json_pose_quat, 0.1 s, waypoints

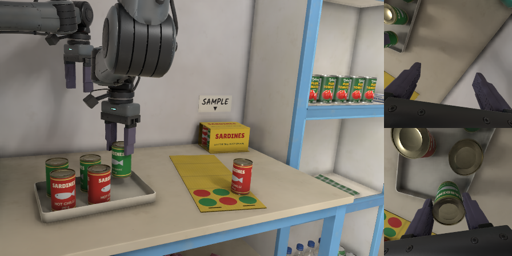R 225 100 112, 0 0 -100, -20 98 0, 52. L 228 319 251, 0 0 -100, 0 100 0, 94. Base. Camera -255 -583 361, 73 65 -22, 68 -73 6
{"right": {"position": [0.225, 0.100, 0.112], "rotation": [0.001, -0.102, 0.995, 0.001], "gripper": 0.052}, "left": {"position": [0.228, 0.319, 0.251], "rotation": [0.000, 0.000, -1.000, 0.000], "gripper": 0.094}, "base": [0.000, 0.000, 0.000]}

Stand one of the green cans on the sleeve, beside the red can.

{"right": {"position": [0.240, 0.075, 0.144], "rotation": [-0.001, -0.103, 0.995, -0.002], "gripper": 0.044}}
